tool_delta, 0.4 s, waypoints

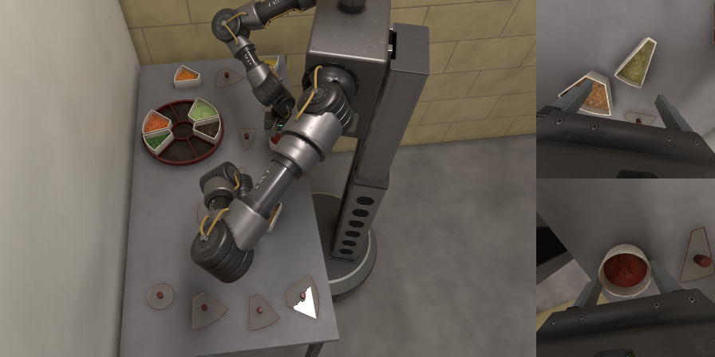R 38 1224 965, 0 100 0, -99 0 11, 79. L -75 1152 570, 0 100 0, -94 0 -35, 110. Base. Camera 1257, 0 84 54, 100 0 0

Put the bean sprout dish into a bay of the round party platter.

R500500487500500500490 L500500500500500509460
